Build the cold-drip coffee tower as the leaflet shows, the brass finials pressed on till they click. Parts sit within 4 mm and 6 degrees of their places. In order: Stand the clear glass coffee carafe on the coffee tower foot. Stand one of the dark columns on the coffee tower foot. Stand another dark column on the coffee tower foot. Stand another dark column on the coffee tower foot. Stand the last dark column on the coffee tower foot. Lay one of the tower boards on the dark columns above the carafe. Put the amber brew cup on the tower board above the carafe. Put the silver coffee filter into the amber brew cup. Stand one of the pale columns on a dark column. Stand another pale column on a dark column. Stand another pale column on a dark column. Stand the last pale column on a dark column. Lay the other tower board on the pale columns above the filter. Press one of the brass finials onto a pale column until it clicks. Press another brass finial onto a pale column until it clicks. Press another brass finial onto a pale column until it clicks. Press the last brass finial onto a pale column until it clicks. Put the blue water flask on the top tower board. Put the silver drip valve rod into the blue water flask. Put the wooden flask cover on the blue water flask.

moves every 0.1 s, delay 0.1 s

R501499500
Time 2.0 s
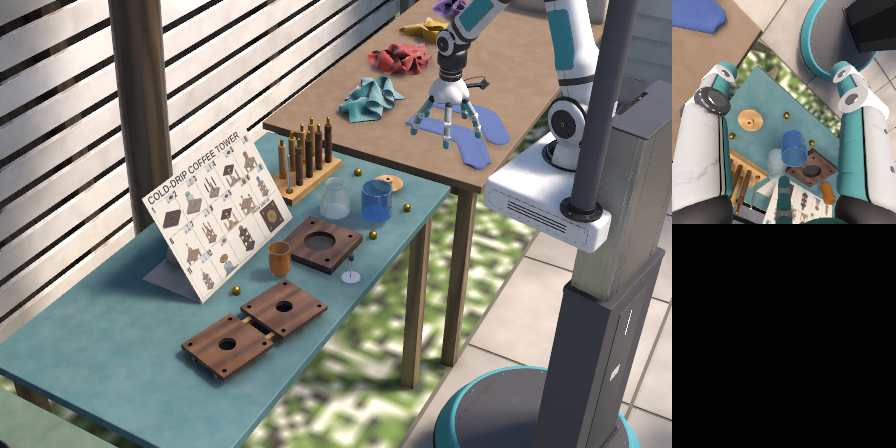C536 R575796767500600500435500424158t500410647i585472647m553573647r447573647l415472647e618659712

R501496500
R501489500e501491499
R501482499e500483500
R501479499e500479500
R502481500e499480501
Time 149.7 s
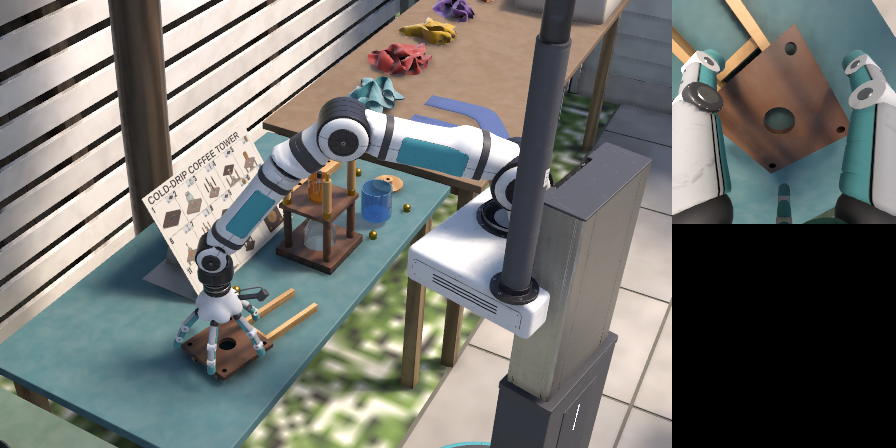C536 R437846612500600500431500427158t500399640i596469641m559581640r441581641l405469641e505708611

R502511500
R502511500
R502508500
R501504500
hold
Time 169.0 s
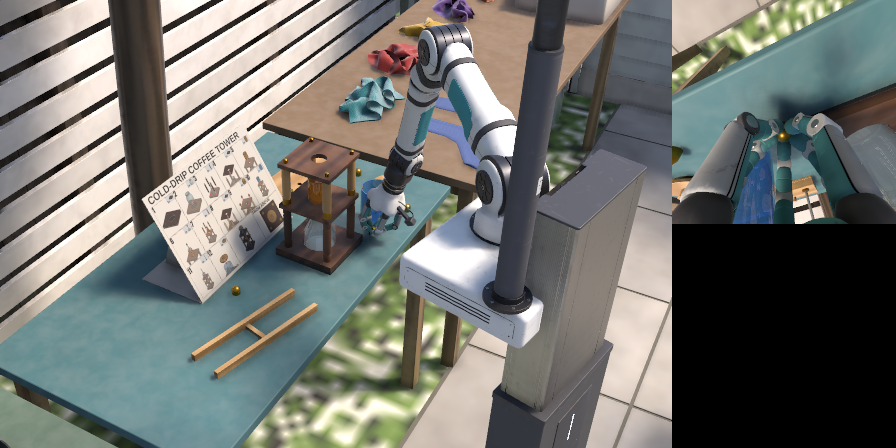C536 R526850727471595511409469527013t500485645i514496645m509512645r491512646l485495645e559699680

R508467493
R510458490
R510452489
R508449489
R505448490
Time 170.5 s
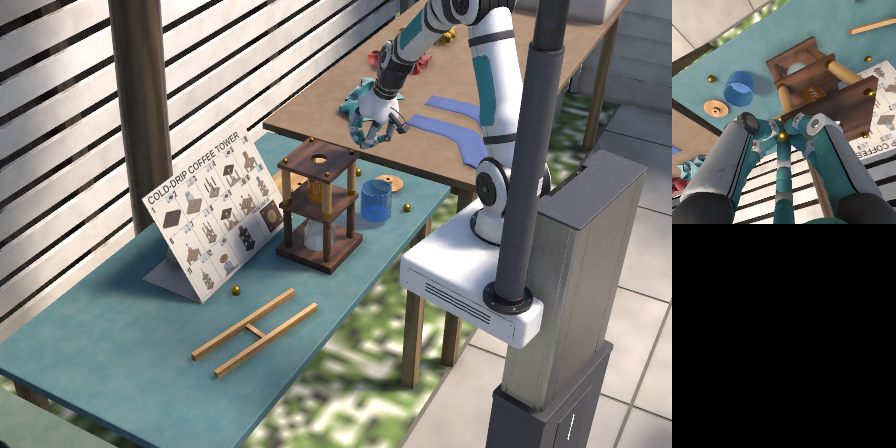C536 R517776719472595513410469532013t500485645i514496645m509512645r491512646l485495645e569653640

R484492502500501501500
R492501501
R498505500i473508480m483479480r517475478
R501504500
hold
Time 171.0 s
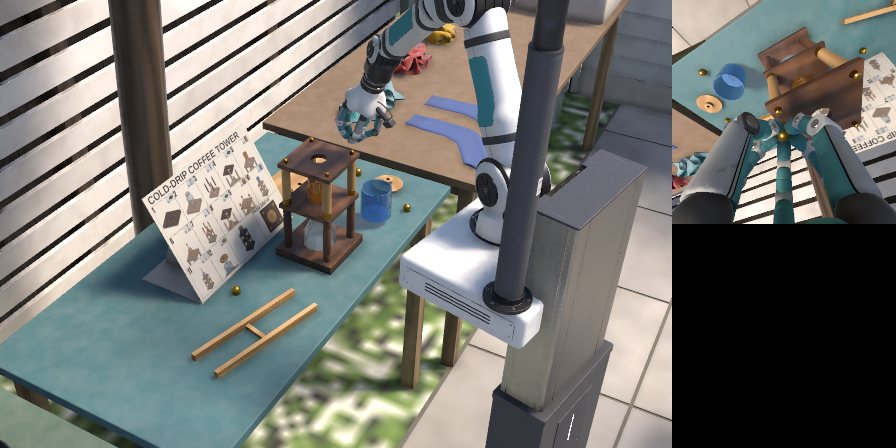C536 R511775720472595513411469533013t500485645i514496645m508512645r491512646l485495645e567653640

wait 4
R501499499
hold
hold
R501508500
R501517501
R501517501
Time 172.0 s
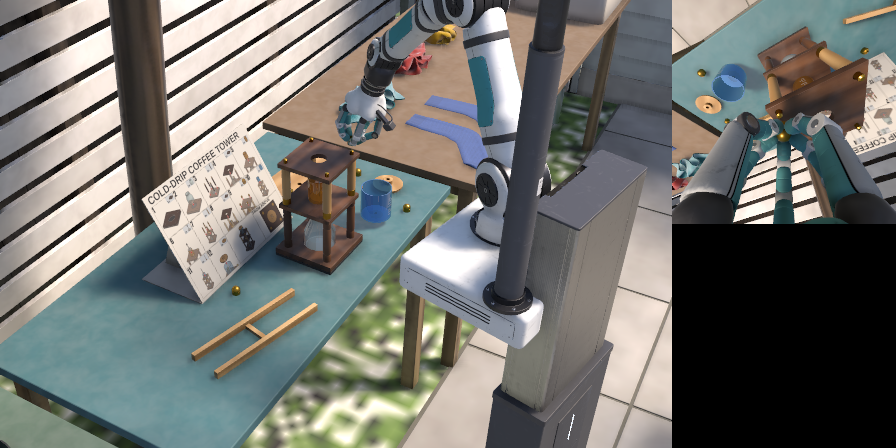C536 R511778720472595513411469533013t500485645i514496645m508512645r491512646l485495645e566654641

R501511500
R501509499
R501509499
R501509499
R501510499
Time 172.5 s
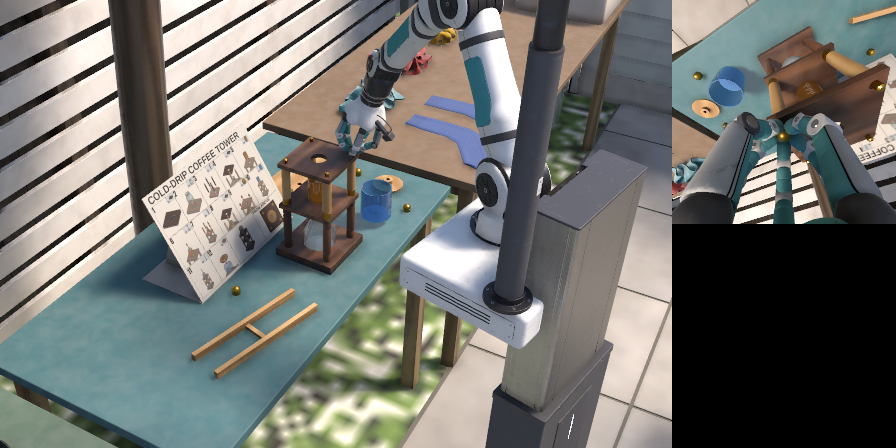C536 R511784720471595513411468533013t500485645i514496645m508512645r491512646l485495645e564657645

R501511499
Ri473508479m484477480r518476478
hold
hold
R501504499
R501500498t500515491i479506485m487482486r514481485l522507485
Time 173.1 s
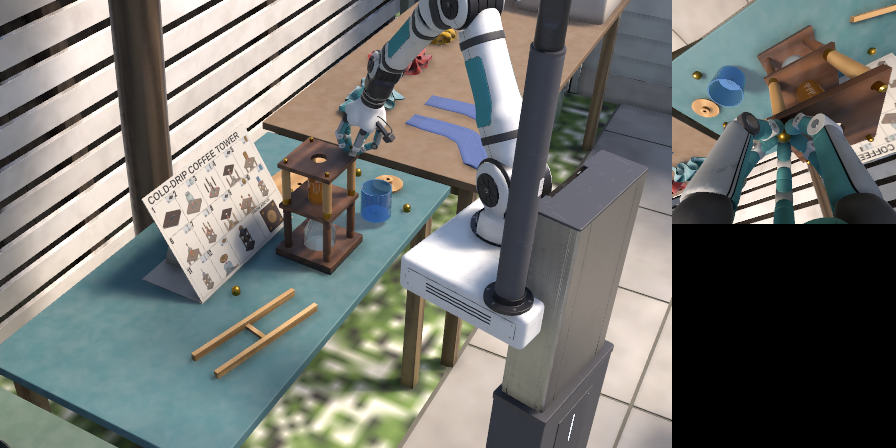C536 R511784720471595514411468533014t500486645i514496645m509512645r491513645l485495645e564657645

R500500499t500505497i492503496m495494496r505493496l508503496
Rt500499500i500501500m500501500r500501500l500501500
Ri500500499l499500500
Ri500500499m500500499r500500499
Rt500500499i500500499m500500499r500500499l500500499
Rt500497500i502499500m501502500r499502500l498499500
Rt500496500i503499500m502503500r498503500l497499499
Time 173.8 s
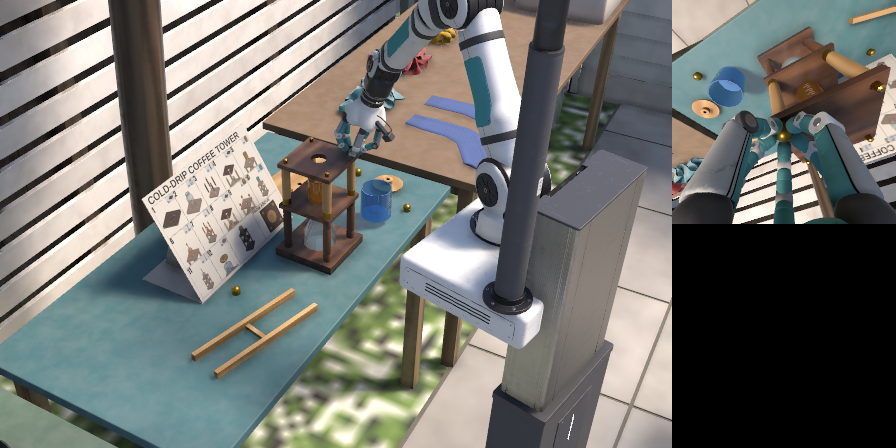C536 R511784720471595513411469533018t500483645i517495645m510514645r490515646l483495646e564657645

Ri503499500m502503500r498503500l497499499
Rr498502500l498499500
Rt500498501i502499501m501501501r498502501l498499501
Rt500498501i502499501m501501502l498499502
Rt500498501i502499501m501501502
Rt500498501m501501501
Rl499500500
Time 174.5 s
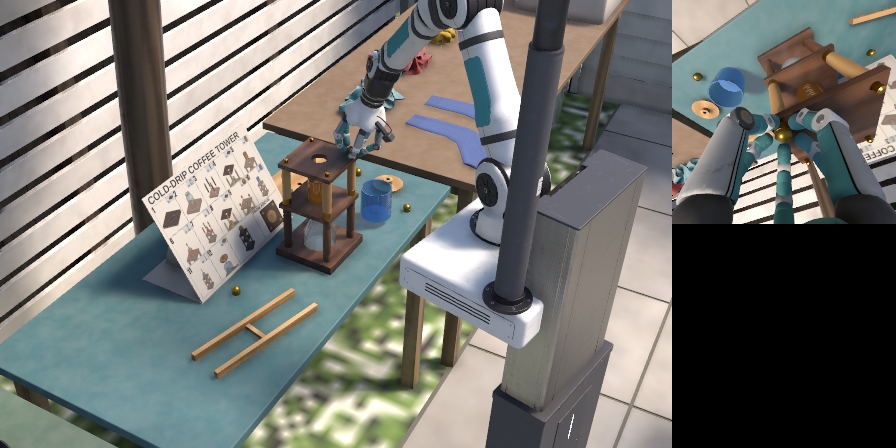C536 R511784720472595513411469533029t500477647i521493646m513519647r487519646l478493647e564657645

R501498500
R501491500
R501482499500501500500t500499500i502499500m501501500r499501500l499499500
R497472496t500496500i504498500m503503500r497503500l497499500
R491465492500501500500l497499500
R479470484499503499500
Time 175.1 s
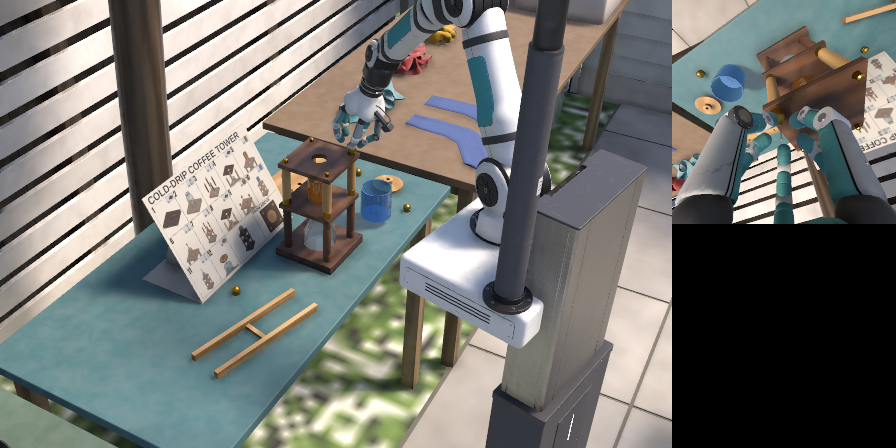C536 R509775719472595513411469534034t500474647i524492646m515520647r485520646l476492647e566654641

R468479475498504499500
R461491470497505500500
R460500469498506500500
R460508469498506500500
R461512470498505500500
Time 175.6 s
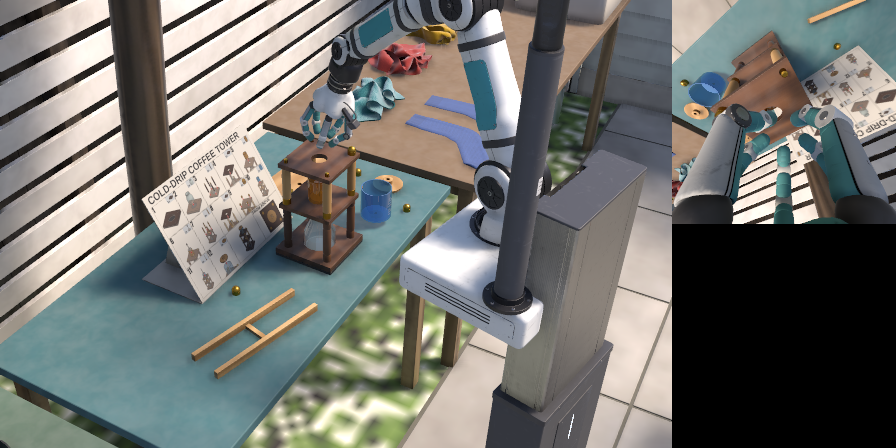C536 R490769705474596513414471543038t500473647i525491646m516522647r484522646l475492647e562652633

R462516471497505500500
R463520471497505500500
R465524472498505500500
R466526473498504501500
R467529475498504501500
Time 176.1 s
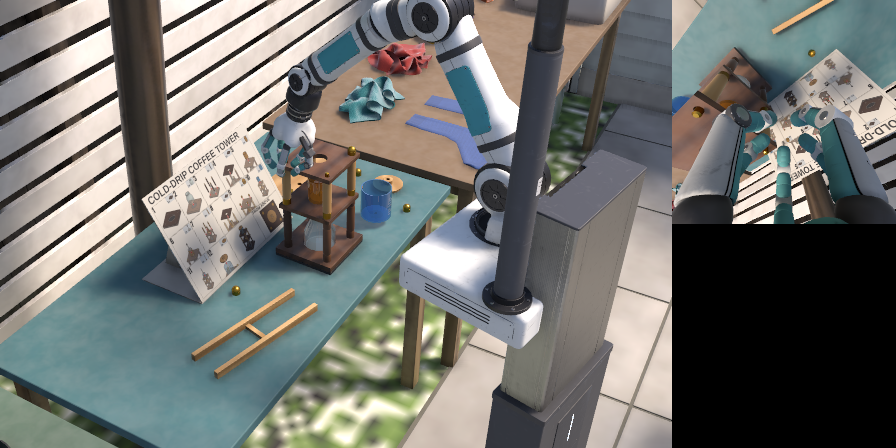C536 R468780689477597511419475553038t500473647i525491646m516522647r484522646l475492647e549657632

R470532476498504500500
R472535477498504501500
R473537479499504501500
R475539481499503501500
R478541482498503501500
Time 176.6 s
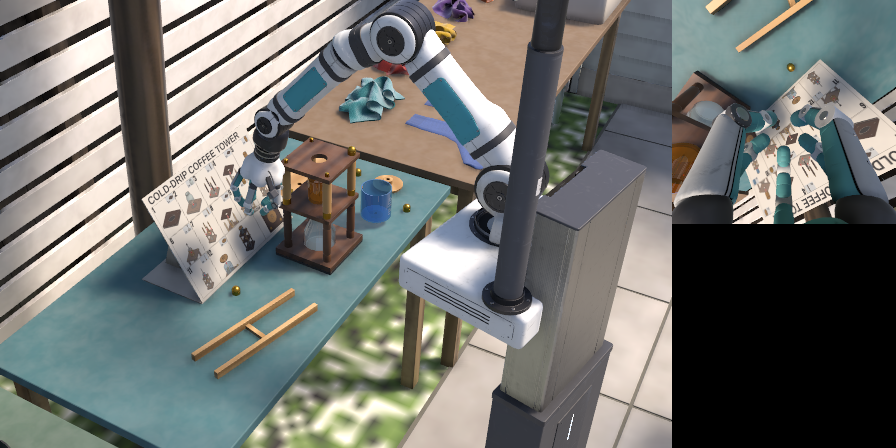C536 R451800677477597510423476560038t500473647i525491646m516522647r484522646l475492647e532668634

R481543485499503501500
R484545487499502501500
R487547489499502500500
R489548491
R493547493500501501500
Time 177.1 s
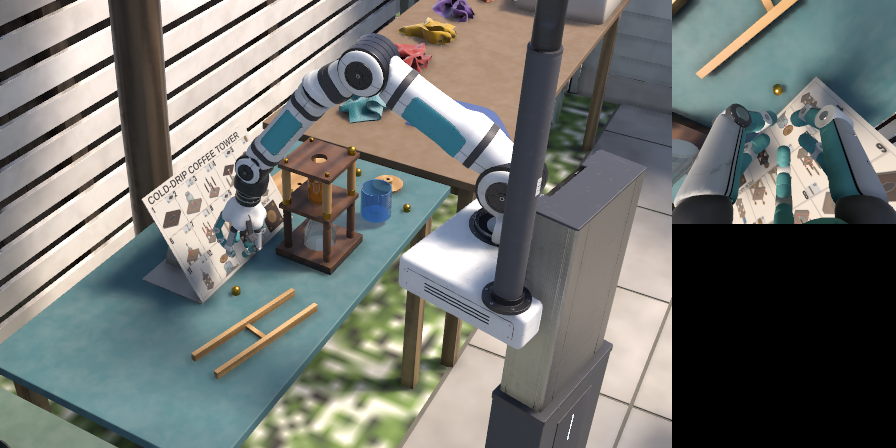C536 R441826669478597509426478564038t500473647i525491646m516522647r484522646l475492647e517686635

R496544496
R499536498
R501528499
R501518500
R501510500
